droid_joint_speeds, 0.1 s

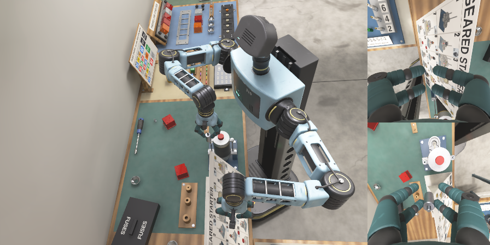R joints 103 10 -79 106 -75 98 136, 325 47 1111, 2 1 -100, -79 62 -1, 35, tips 18 -26 131, 19 26 131, -19 17 130, -19 -16 130. L joints 110 82 -95 112 -82 103 -5, 402 378 1080, 0 0 -100, 81 -59 0, 11, tips 19 14 109, 19 -14 109, -19 -13 109, -19 13 109. Torso joints 723. Base. Camera 571 689 2124, -14 -59 -80, -89 43 -16

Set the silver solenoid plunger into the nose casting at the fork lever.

[-0.09, 0.03, -0.11, 0.45, -0.09, -0.19, 0.37, 0.68, 0.000, 0.000, 0.000, 0.000, 0.000, 0.000, 0.000, 0.000, 0.000, 0.000, 0.000, 0.000, 0.00, -0.01, 0.00, -0.01, 0.00, 0.00, 0.00, 0.89, 0.000, 0.000, 0.000, 0.000, 0.000, 0.000, 0.000, 0.000, 0.000, 0.000, 0.000, 0.000, 0.000, 0.000, 0.000, 0.00]
